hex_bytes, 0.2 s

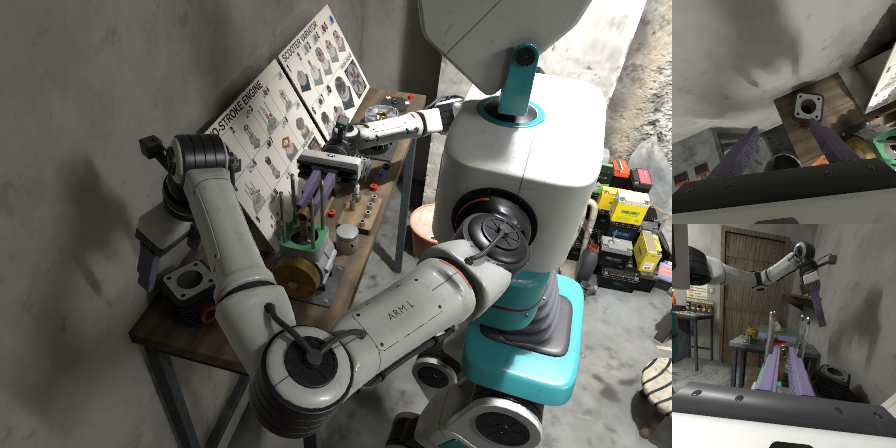R -55 644 806, -29 0 -96, -96 0 29, 14. L -261 594 604, -36 90 23, 54 0 84, 93. Base. Camera 824, 0 65 76, 100 0 0

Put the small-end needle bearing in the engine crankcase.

800802825800800800FFB800800800800800800469800800800
